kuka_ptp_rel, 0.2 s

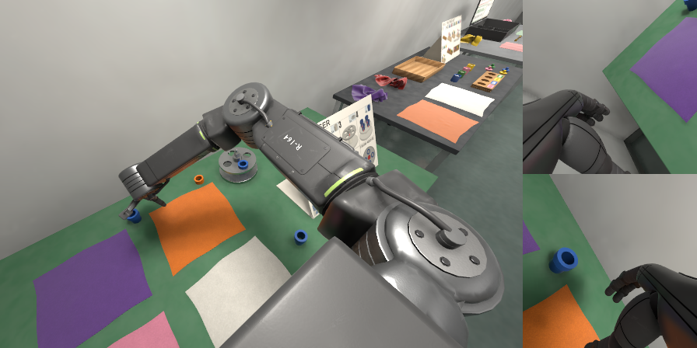R joints 92 13 -120 81 -128 54 -107, 608 -32 957, 4 -20 -98, 97 23 -1, 58, tips 12 4 105, 20 74 105, 5 74 105, -9 34 55, -18 33 50. L joints 41 108 -72 126 54 -27 45, 369 434 1001, 0 0 -100, -100 0 0, 81, tips 13 10 103, 18 -89 104, 3 -90 105, -11 -90 102, -24 -88 86. Torso joints 814. Base. Head -40 48. Camera 114 -48 1483, 51 -43 -74, -64 -77 0

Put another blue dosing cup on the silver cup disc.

R: PTP_REL {A1 0.10, A2 0.05, A3 -0.02, A4 0.19, A5 0.00, A6 0.07, A7 0.09}
R: GRIP(58.3)
L: PTP_REL {A1 -0.11, A2 0.88, A3 1.23, A4 0.53, A5 2.18, A6 -0.43, A7 -1.39}
SET_torso({t1 -8.2})
